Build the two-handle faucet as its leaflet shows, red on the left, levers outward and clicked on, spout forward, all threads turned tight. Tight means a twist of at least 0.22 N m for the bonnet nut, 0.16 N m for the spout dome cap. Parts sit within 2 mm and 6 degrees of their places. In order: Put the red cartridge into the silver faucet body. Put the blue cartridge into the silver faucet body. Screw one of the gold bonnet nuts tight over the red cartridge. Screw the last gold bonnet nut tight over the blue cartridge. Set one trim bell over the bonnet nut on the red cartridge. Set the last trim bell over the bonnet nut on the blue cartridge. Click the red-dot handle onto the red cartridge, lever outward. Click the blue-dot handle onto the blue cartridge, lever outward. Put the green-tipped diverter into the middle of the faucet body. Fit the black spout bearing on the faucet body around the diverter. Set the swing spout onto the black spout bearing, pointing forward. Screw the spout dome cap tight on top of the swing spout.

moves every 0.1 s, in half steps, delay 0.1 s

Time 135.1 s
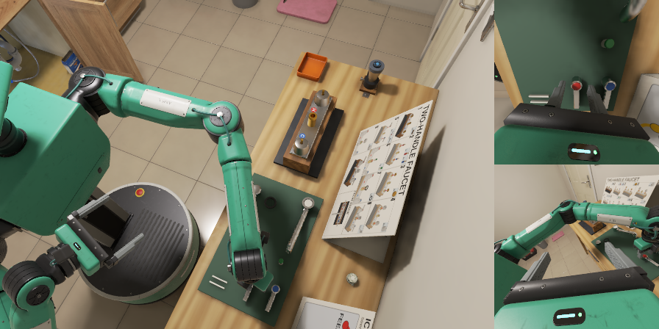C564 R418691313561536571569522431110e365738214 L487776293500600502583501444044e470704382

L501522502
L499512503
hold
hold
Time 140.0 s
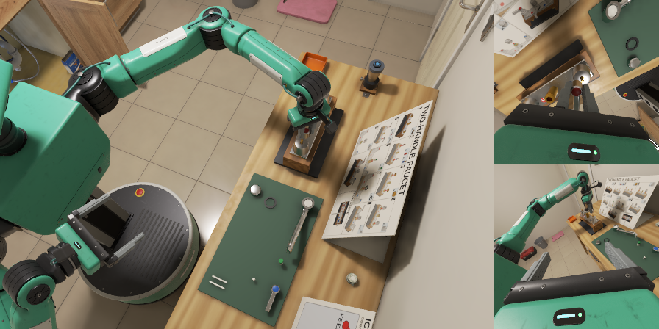C564 R418691314561536571569522431110e365738214 L530743396500600500407500464023e463695460

L523496558500538500500
L524496560502536499500
L522496561502536499500
L522496561500538500500
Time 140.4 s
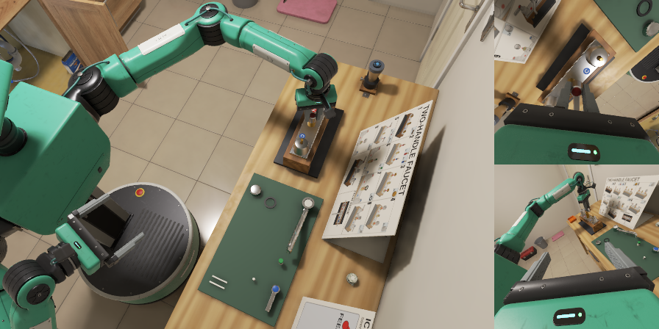C564 R418691314561536571569522431110e365738214 L535743409500600501400500492023e461695464

L521496559500538500500
L521496559501536497500
L521496559501536497500
L521496559500536500500
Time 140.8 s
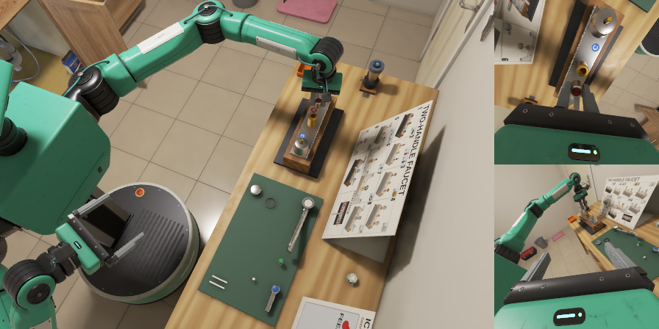C564 R418691314561536571569522431110e365738214 L541743423500600500402500521023e459696466

L522498557500536500500
L520498553502534499500
L516496546502530499500
L512496535502522499500
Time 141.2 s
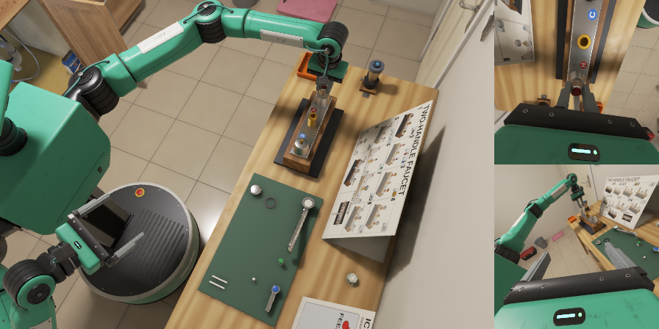C564 R418691314561536571569522431110e365738214 L546743435500600500411500546023e459696467

L507496521502514499500
L500496509
hold
hold
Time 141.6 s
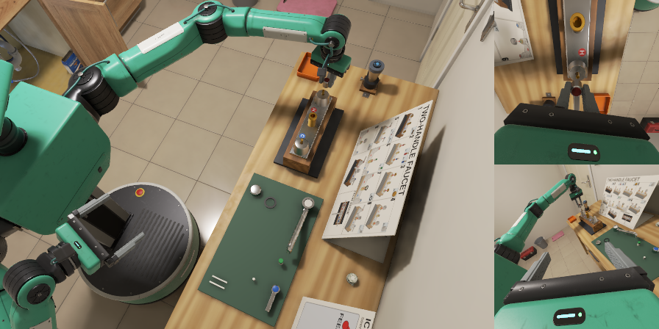C564 R418691314561536571569522431110e365738214 L548742441500600501417500556023e459696466

L497498499
hold
hold
L496496497
L494496494
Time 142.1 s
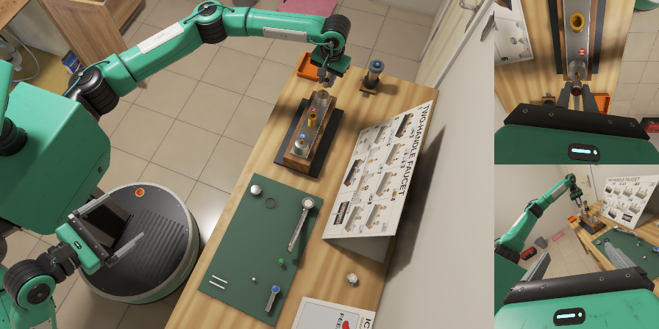C564 R418691314561536571569522431110e365738214 L548743441500600501417500556023e459696467

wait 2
L497496499
hold
L496496497
L494498494500502500500
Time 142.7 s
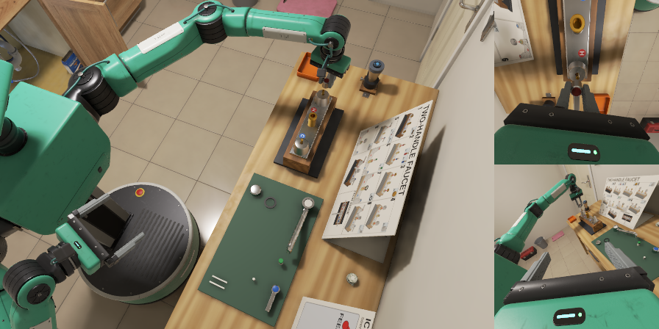C564 R418691314561536571569522431110e365738214 L548743440500600501417500556023e459696467

L492500493
L491502491497500499500
L492504493
L494506497
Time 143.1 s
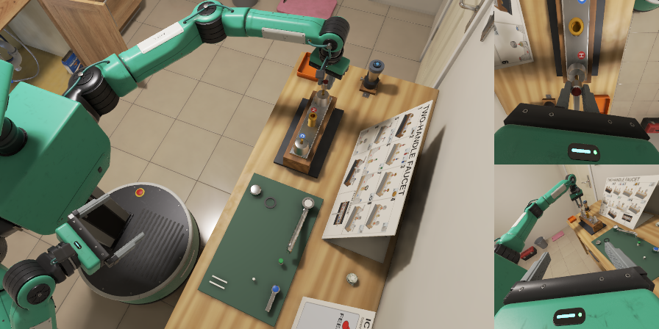C564 R418691314561536571569522431110e365738214 L547743439500600500418500557023e458697467

L495506496
L496506497
L497506499
L497506499
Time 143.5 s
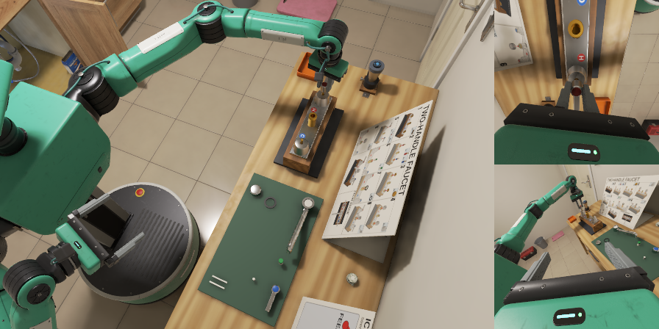C564 R418691314561536571569522431110e365738214 L547745439500600500418500557023e458697468

L497506499
L497506499
L497508499
L497508499
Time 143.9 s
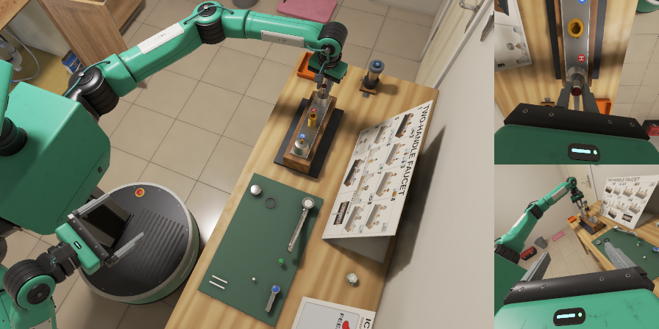C564 R418691314561536571569522431110e365738214 L547747439500600500418501557023e458698468

L497508499
L497506499
L497506499
L497506499
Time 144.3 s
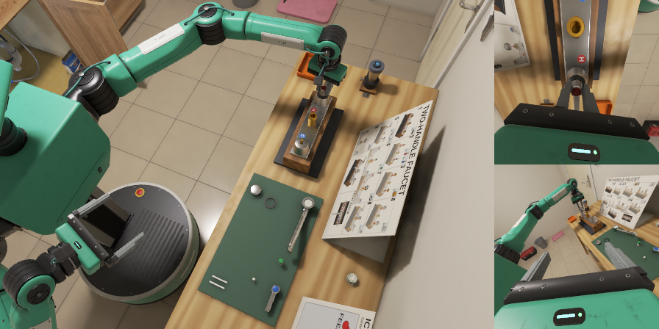C564 R418691314561536571569522431110e365738214 L547750439500600500418500557023e458699468

L497508499
L497512499
L497516499
L498520501
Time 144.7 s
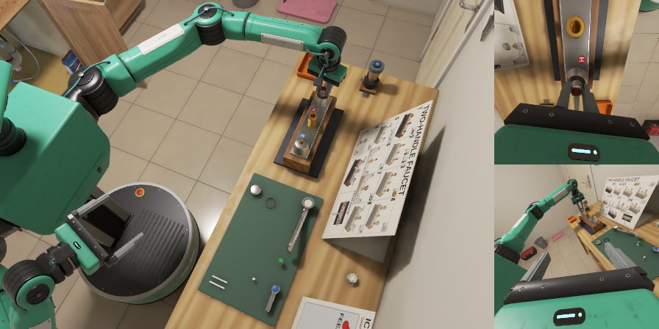C564 R418691314561536571569522431110e365738214 L547751438501600500418500557023e458699468

L498526501
L498530501
L498530501
L498530501
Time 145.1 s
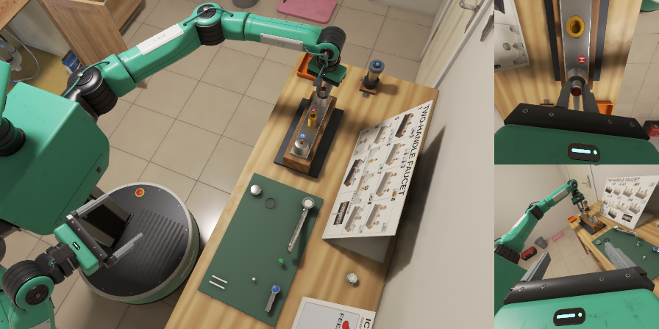C564 R417691314561535571569522431110e365738214 L546751438501600500418501557023e458700468

hold
L498524501
hold
L498516501
L498502501e503492496
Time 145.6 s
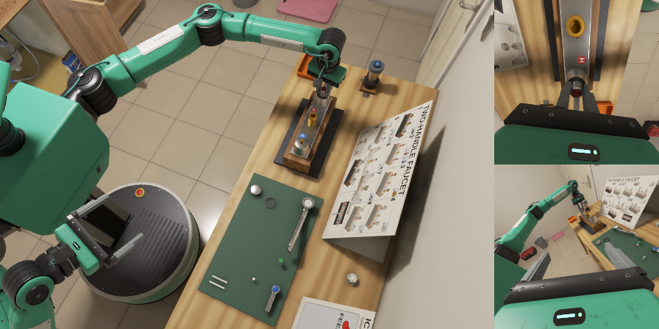C564 R418691314561536571569522431110e365738214 L546752438501600500417501556023e458700468

L498492501
L498490501
hold
hold
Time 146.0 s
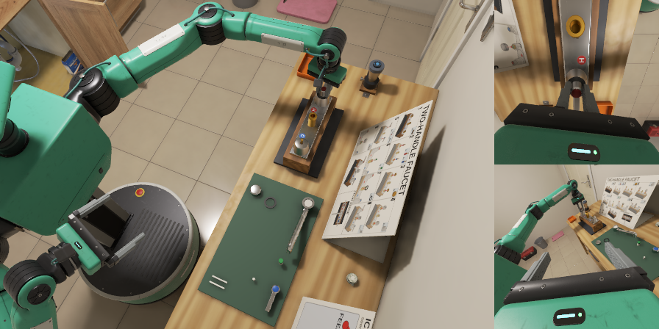C564 R418691314561536571569522431110e366738214 L546752438500600500418500557023e458699468

hold
L497496499
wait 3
L497496499500500500521
hold
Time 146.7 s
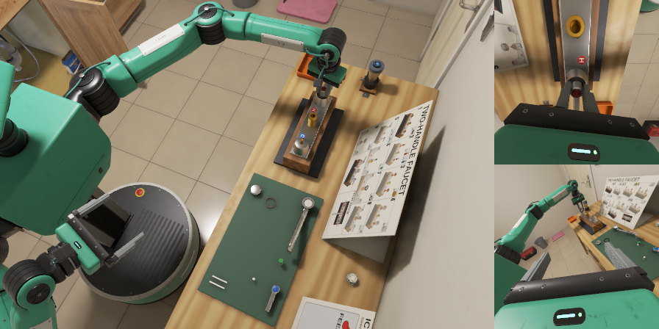C564 R418691314561536571569522431110e366738214 L546752438500600500418500557023e458699468

hold
hold
L497492499
L497476499
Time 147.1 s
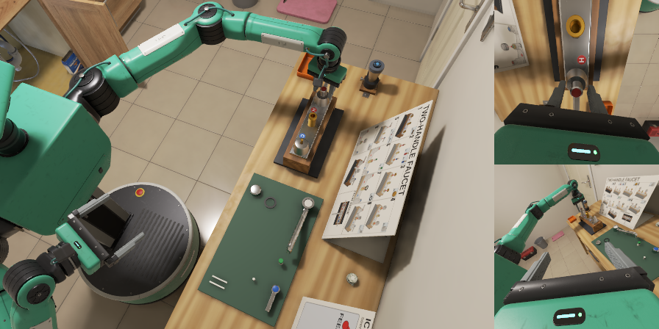C564 R418691314561536571569522431110e366738214 L546752439500600500418500557044e458699468

L496454497
L494434489
L491426475
L483442443500496500500
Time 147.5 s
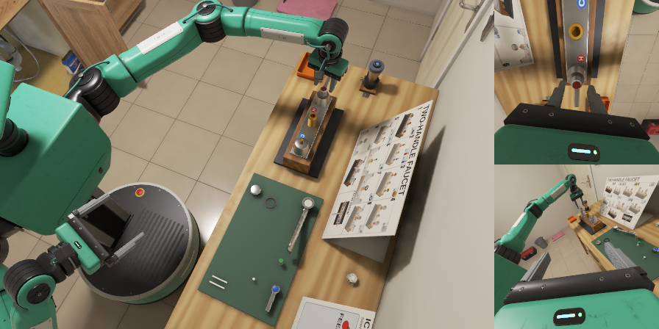C564 R418691314561536571569522431110e365738214 L546741437500600500417500556044e458696468

L474468414502494499500
L469492401502494499500
L471508400500494500500
L470516398500494500500
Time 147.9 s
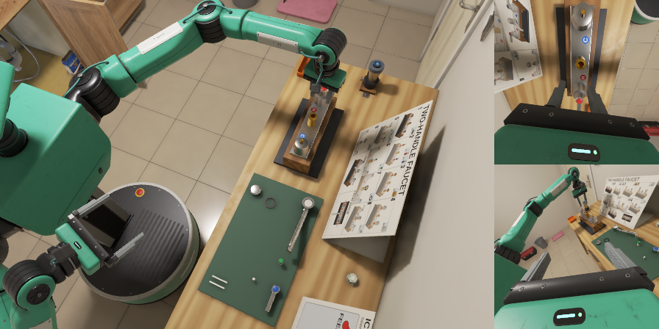C564 R418691314561536571569522431110e365738214 L541736419501600501415500553044e460693464

L469518396500492500500e519498464
L468516399500492500500
L468516399498494501500
L470518398498494501500
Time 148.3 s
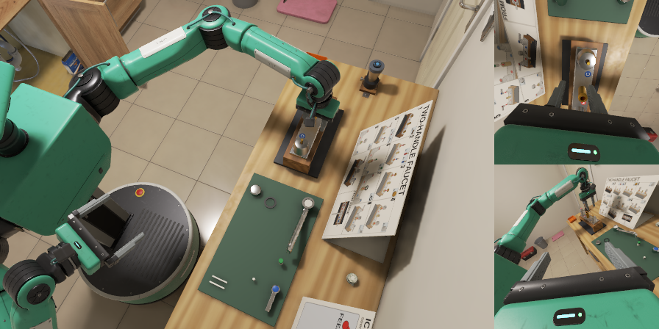C564 R418691314561536571569522431110e366738214 L534740396501600501412500548044e463693458

L470516398500494500500
L469516396500494500500
L470518398500494500500
L471516400500494500500e521500434
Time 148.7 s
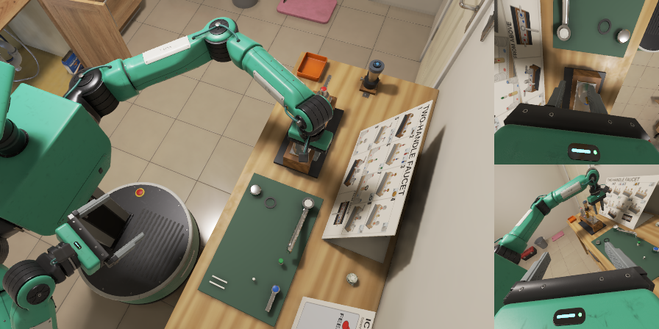C564 R418691314561536571569522431110e366738214 L528744374500600501410500544044e468694447

L468516399500494500500e519498430
L468516399500494500500
L470518398500492500500
L471518400499492498500
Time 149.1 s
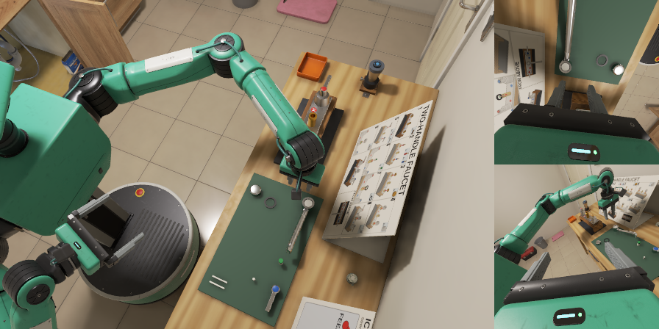C564 R418691314561536571569522431110e366738214 L521749351500600502408500539044e472694432

L469516401499494498500
L470516403500494500500
L471518400500494500500
L471518400499494498500
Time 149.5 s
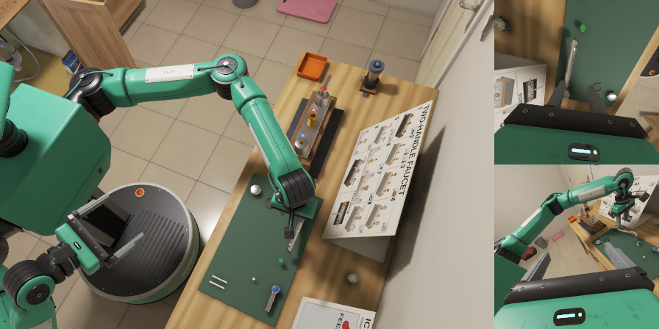C564 R418691314561536571569522431110e366738214 L515753329500600502406500534044e474696414

L471516400499494498500
L469516401500494500500
L469518401500494500500
L470520403499492498500
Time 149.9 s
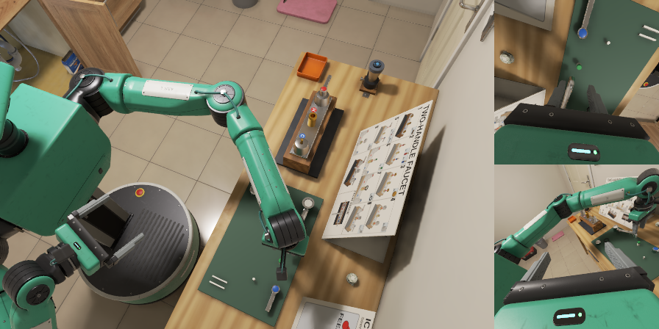C564 R418691314561536571569522431110e366738214 L509757306501600503405500530044e472699393

L471526409499492498500
L476540427
L484550450500498500500
L491544475
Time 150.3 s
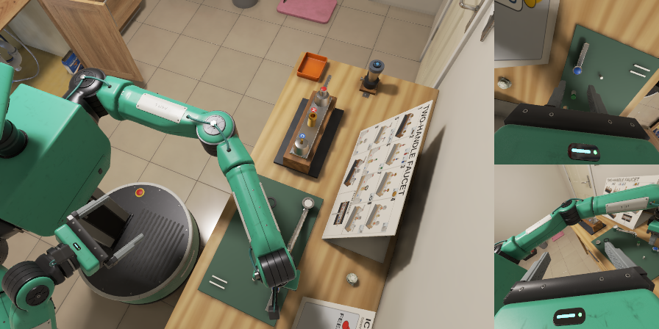C564 R418691313561536571569522431110e366738214 L503765287501600503403500526044e466703373

L496530493
L498516501497500499500
L499504503
hold
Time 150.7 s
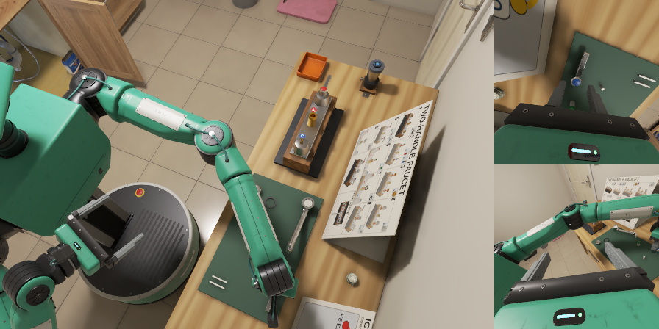C564 R418691314561536571569522431110e366738214 L503771285501600502403500525044e464707368

hold
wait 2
L498498505
L499498507
hold
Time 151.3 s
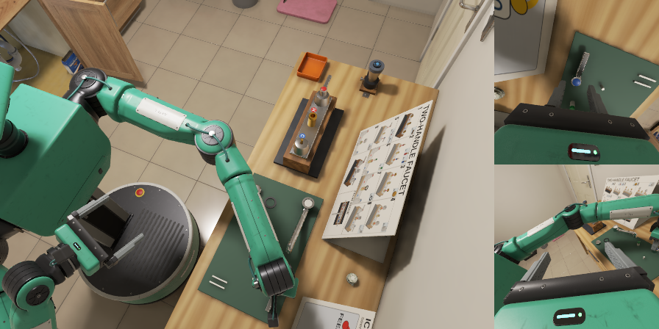C564 R418691313561536571569522431110e366738214 L503771285501600502403500525044e464707369

hold
hold
L498508501
L498522501
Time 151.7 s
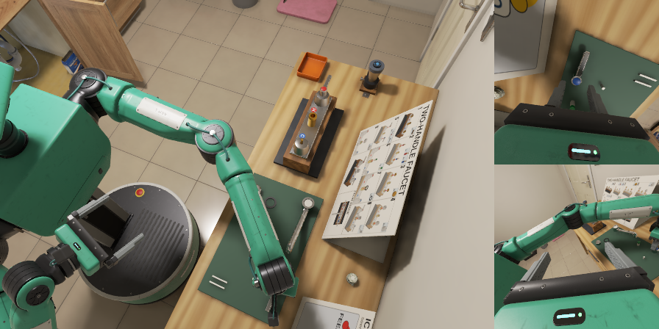C564 R418691313561536571569522431110e366738214 L503771285501600502403500525044e465707369

L499532503
L499532503
L499528503
L498522501
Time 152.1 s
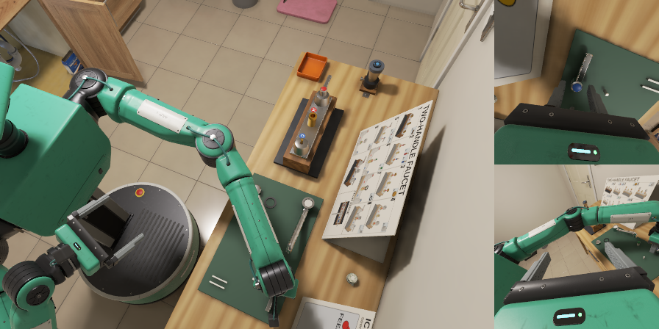C564 R418691313561536571569522431110e366738214 L503778285501600502403500525044e464711368

L498510501
hold
hold
L497498504499498498460
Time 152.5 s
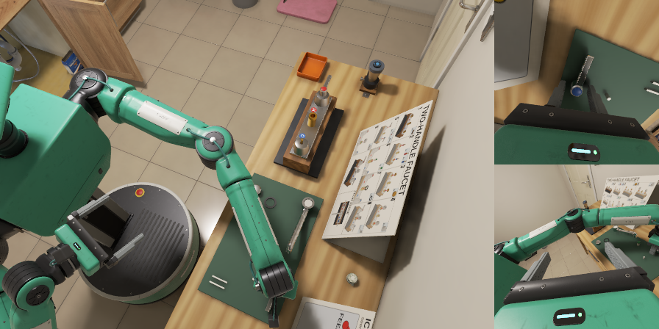C564 R418691313561536571569522431110e366738214 L503781285501600502403500525044e464713368

L497498504500498500460
L499498503500500500467
hold
hold
hold
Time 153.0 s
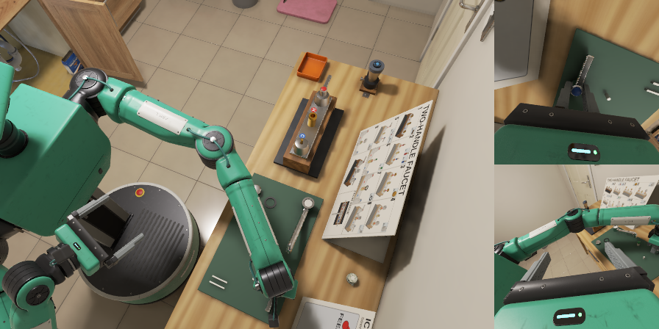C564 R418691313561536571569522431110e366738214 L503781285501600502403501525023e464713368

L499480503
L499458503
L500434509
L502420520
